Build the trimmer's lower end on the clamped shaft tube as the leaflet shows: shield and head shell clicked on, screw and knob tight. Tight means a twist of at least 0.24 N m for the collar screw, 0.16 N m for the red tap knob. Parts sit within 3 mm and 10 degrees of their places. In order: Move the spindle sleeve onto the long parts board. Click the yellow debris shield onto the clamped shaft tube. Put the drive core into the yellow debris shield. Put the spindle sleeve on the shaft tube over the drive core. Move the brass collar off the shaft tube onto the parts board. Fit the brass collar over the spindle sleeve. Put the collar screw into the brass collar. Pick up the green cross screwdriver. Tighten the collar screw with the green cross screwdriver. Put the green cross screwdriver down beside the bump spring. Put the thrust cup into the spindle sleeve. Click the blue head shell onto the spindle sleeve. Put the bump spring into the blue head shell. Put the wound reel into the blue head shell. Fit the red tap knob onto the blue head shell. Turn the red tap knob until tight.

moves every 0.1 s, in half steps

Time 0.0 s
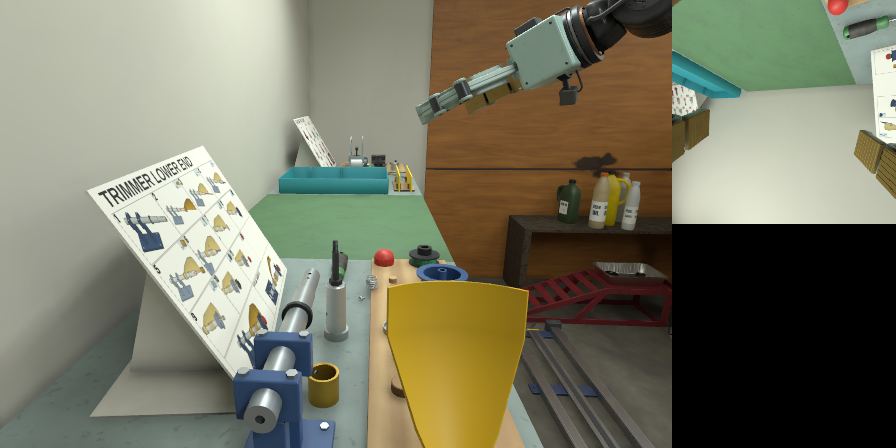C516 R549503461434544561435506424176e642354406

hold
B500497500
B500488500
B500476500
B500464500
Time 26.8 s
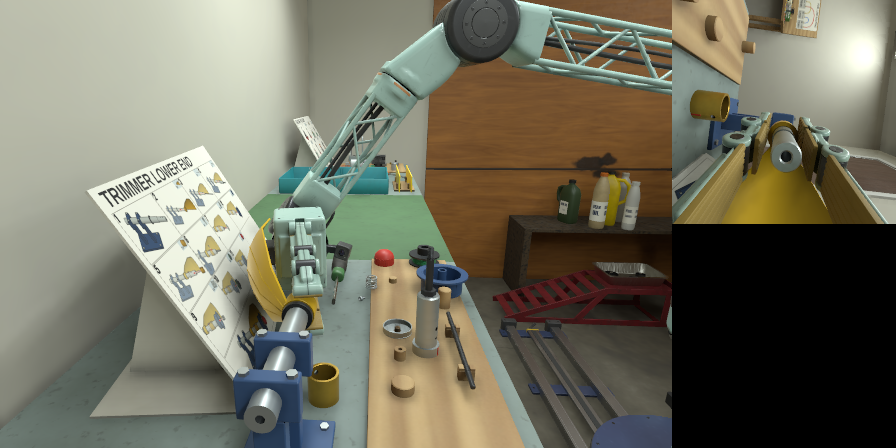C516 R489555364514500401500400500038e557468452

hold
hold
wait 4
R499500502
hold
hold
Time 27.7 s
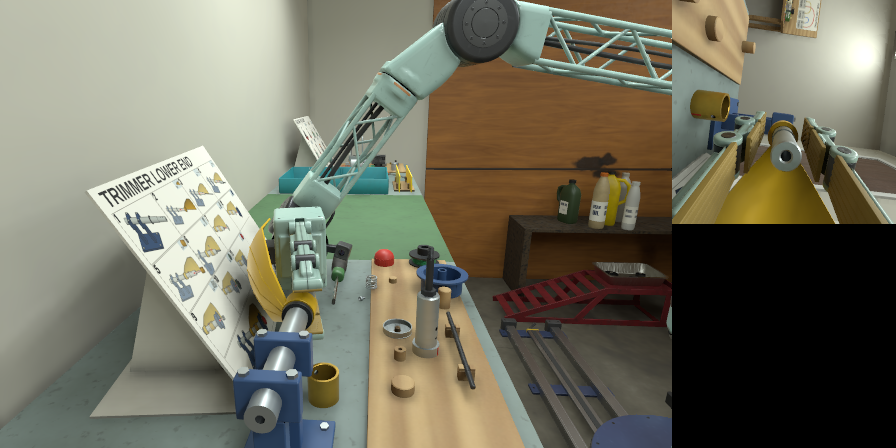C516 R489555364514500401500400500050e557468452

hold
R518500517501502503500
R539496540502504508500
R558486560505506524500
R568478568511506538497
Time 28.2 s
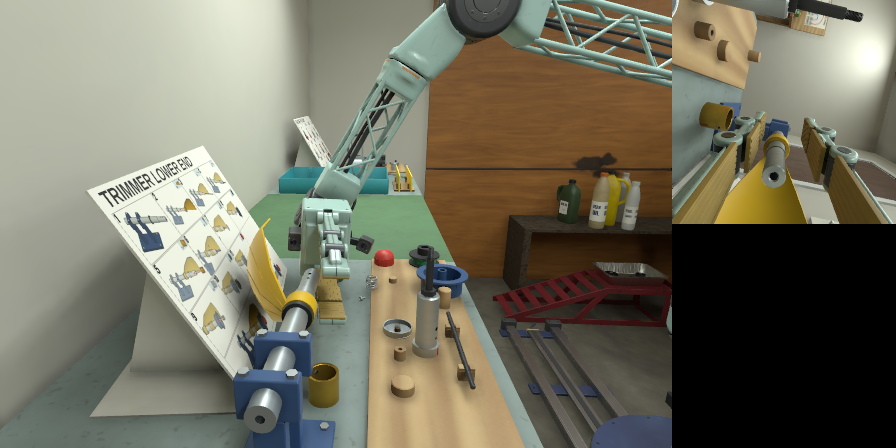C516 R498554374508503400512401498050e560458457

R569468564516502550500
R563462556516496557496
R553458544518490558500
R545456534518488558500
R539456529516486557500
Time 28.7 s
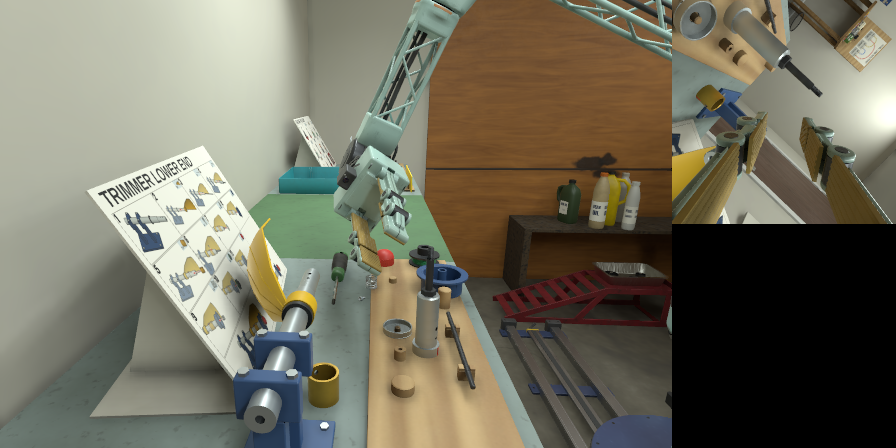C516 R514543387501519402561422486046e571428467

R535458524516486557496
R532458520516484557500
R529456518516482557500
R524458518514482556500
R526458515514480556496
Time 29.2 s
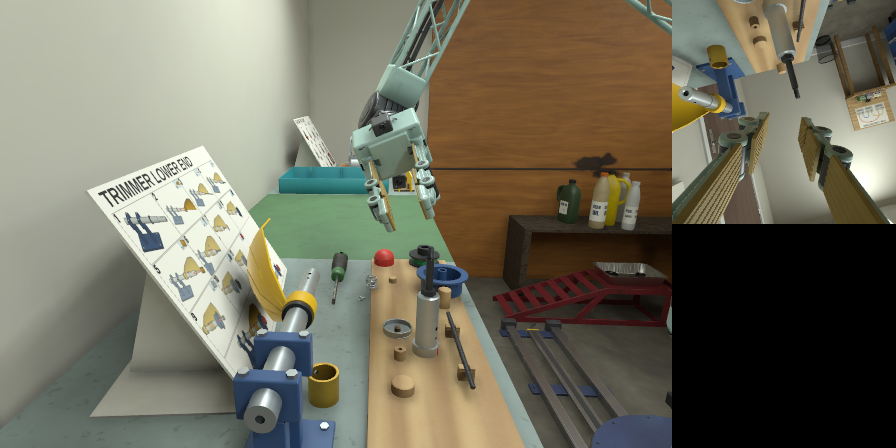C516 R522532393499532405594468489039e584407469

R521458512515480554500
R520460509515480554500
R520460509515480554500
R520460509516478553497
R520460509516476553500
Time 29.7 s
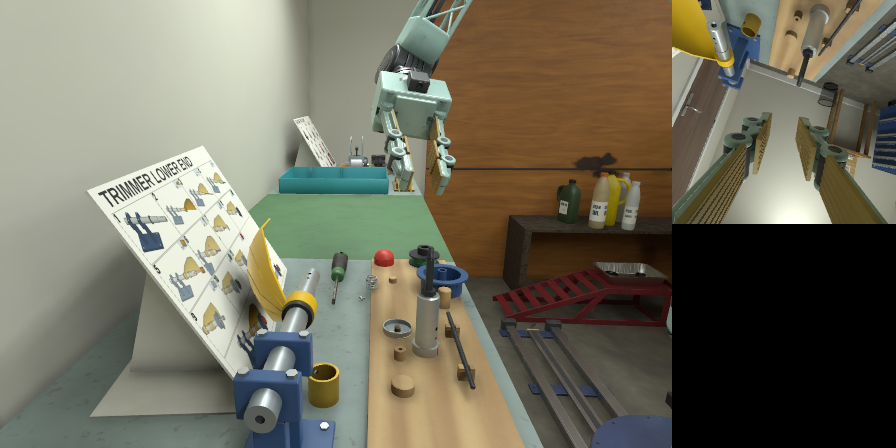C516 R528521395496544410597522506035e598389467

R519460511515476552500
R519462511516476550500
R521464512517476551496
R521464512517474551500
R523466513518474549500
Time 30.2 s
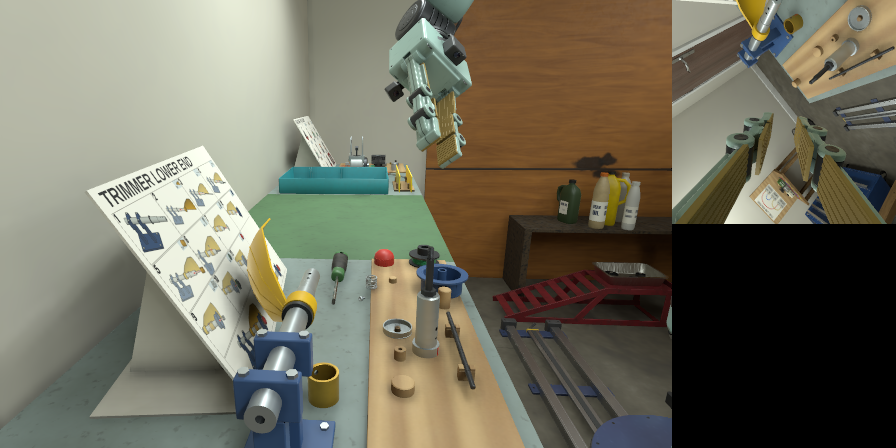C516 R533510399491554416571563533031e613375466

R523468515518474549500
R528472520519472547496
R527488529520470546500
R528506532521468544500
R520526530521466544500
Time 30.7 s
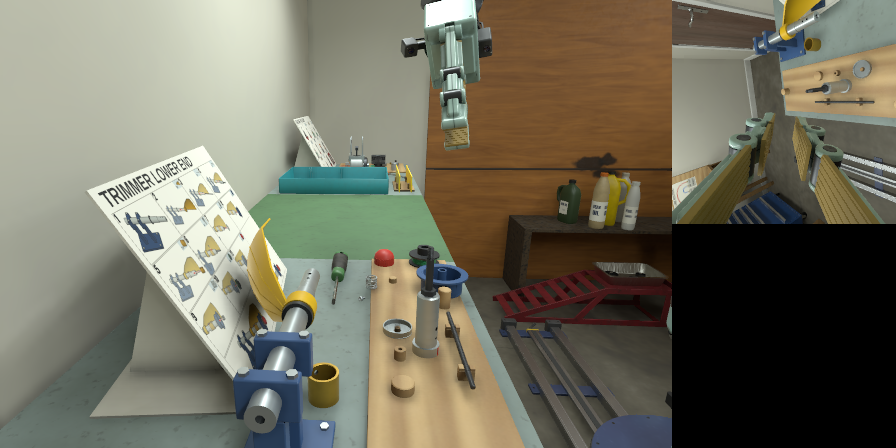C516 R541507406486563424524577559027e628364465

R510542526522464542496
R503550523524464539500
R504550518522462538500
R501552514522460538500
R499556513523458536496
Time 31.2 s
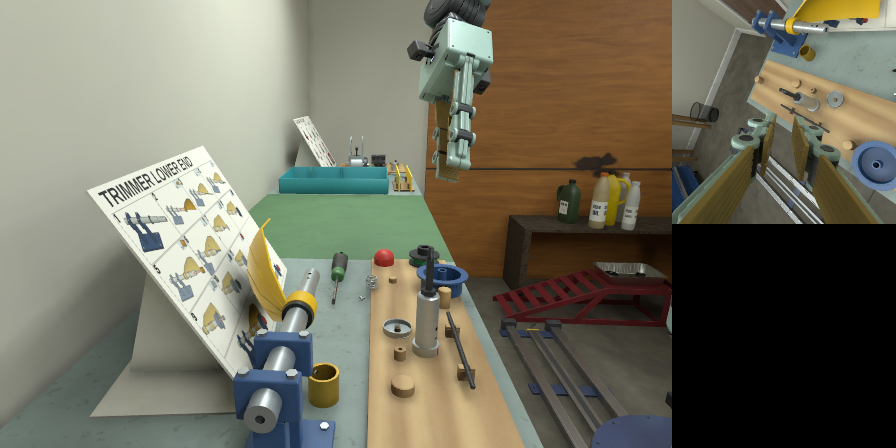C516 R542521411487572432470563572020e625366465

R501554510523458536500
R501556507523458533500
R501560503521456532500
R500562500521454532500
R500562496522454531500
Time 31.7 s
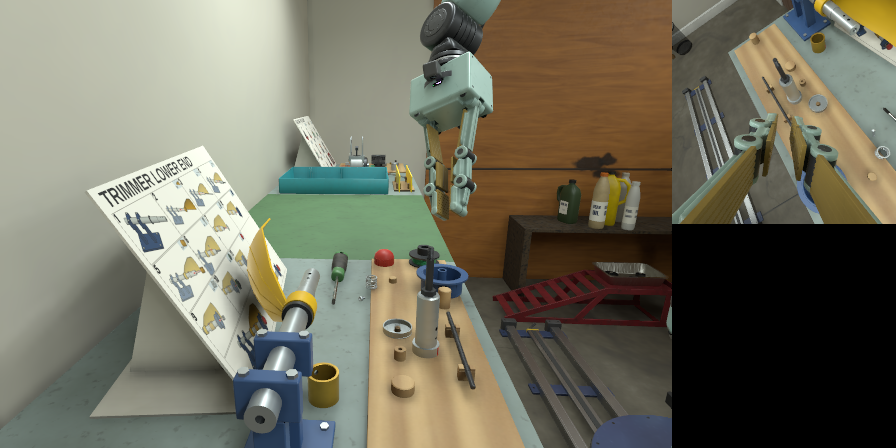C516 R542538412490580441425533557019e617372462

R500564491520452530500
R499568486519452527500
R499572481518452526500
R497576473516452525500
R497576469513454521500
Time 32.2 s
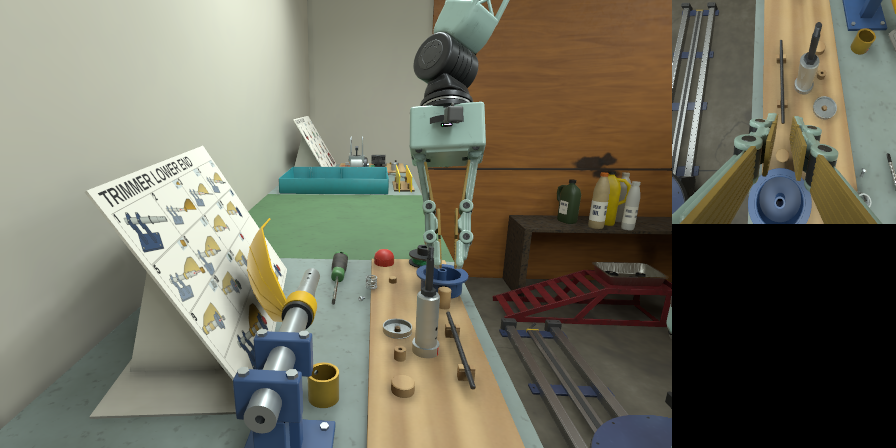C516 R541558407495586450402505518019e606381454

R499564469509470512500
R500548475506488506500
R499526486
hold
hold
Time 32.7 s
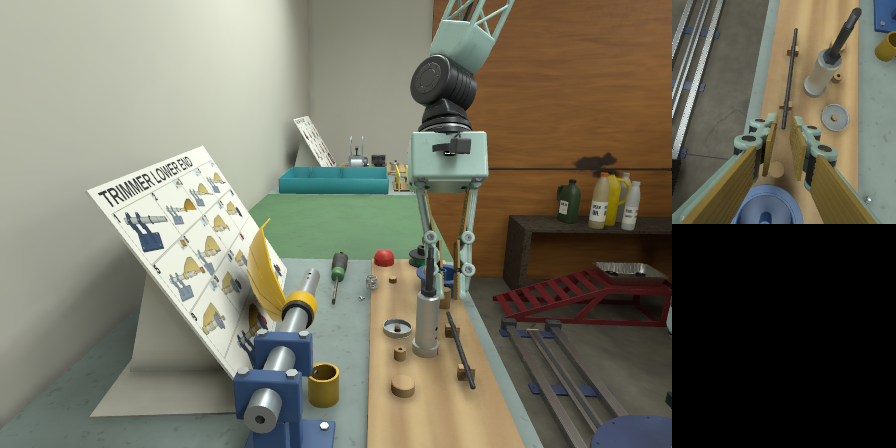C516 R541567402497588452400500508019e599388448

hold
R499512490500500500509
R498524483
R497530480
R498528483500502500490
